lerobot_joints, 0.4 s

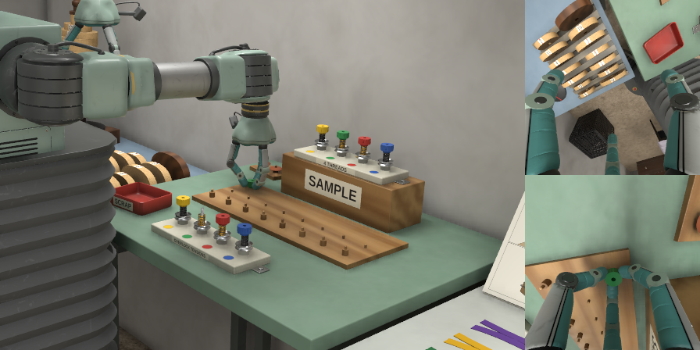R joints 89 6 -101 57 -114 96 -118, 608 -31 26, 0 0 -100, 76 -65 0, 18, tips 0 -16 146, 17 9 146, -14 8 146. L joints 121 51 -95 121 -104 119 -60, 382 232 260, 0 0 -100, 0 -100 0, 142, tips 0 82 147, 71 -41 147, -71 -41 147. Torso joints 300. Base. Camera -494 -1268 559, 64 70 -30, 75 -66 4
{"right_j1.pos": 88.7, "right_j2.pos": 5.8, "right_j3.pos": -101.0, "right_j4.pos": 56.5, "right_j5.pos": -114.1, "right_j6.pos": 95.9, "right_j7.pos": -118.3, "right_grip.pos": 13, "right_thumb_x.pos": 0.0, "right_thumb_y.pos": -16.3, "right_thumb_z.pos": 145.9, "right_index_x.pos": 16.5, "right_index_y.pos": 8.8, "right_index_z.pos": 145.9, "right_middle_x.pos": -13.6, "right_middle_y.pos": 7.8, "right_middle_z.pos": 146.0, "left_j1.pos": 121.4, "left_j2.pos": 50.7, "left_j3.pos": -95.4, "left_j4.pos": 120.5, "left_j5.pos": -103.5, "left_j6.pos": 118.6, "left_j7.pos": -59.7, "left_grip.pos": 100, "left_thumb_x.pos": 0.0, "left_thumb_y.pos": 82.0, "left_thumb_z.pos": 146.6, "left_index_x.pos": 71.1, "left_index_y.pos": -41.0, "left_index_z.pos": 146.5, "left_middle_x.pos": -71.1, "left_middle_y.pos": -41.0, "left_middle_z.pos": 146.5, "t1.pos": 300.4, "forward.pos": 0.0, "left.pos": 0.0, "turn_left.pos": 0.0}

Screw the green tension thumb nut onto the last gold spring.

{"right_j1.pos": 89.9, "right_j2.pos": 6.0, "right_j3.pos": -100.9, "right_j4.pos": 57.2, "right_j5.pos": -113.7, "right_j6.pos": 96.8, "right_j7.pos": -118.4, "right_grip.pos": 2, "right_thumb_x.pos": 0.0, "right_thumb_y.pos": -2.1, "right_thumb_z.pos": 138.8, "right_index_x.pos": -3.4, "right_index_y.pos": -1.7, "right_index_z.pos": 134.3, "right_middle_x.pos": 4.7, "right_middle_y.pos": -2.4, "right_middle_z.pos": 135.0, "left_j1.pos": 121.4, "left_j2.pos": 50.7, "left_j3.pos": -95.4, "left_j4.pos": 120.5, "left_j5.pos": -103.5, "left_j6.pos": 118.6, "left_j7.pos": -59.7, "left_grip.pos": 100, "left_thumb_x.pos": 0.0, "left_thumb_y.pos": 82.0, "left_thumb_z.pos": 146.6, "left_index_x.pos": 71.1, "left_index_y.pos": -41.0, "left_index_z.pos": 146.5, "left_middle_x.pos": -71.1, "left_middle_y.pos": -41.0, "left_middle_z.pos": 146.5, "t1.pos": 300.4, "forward.pos": 0.0, "left.pos": 0.0, "turn_left.pos": 0.0}
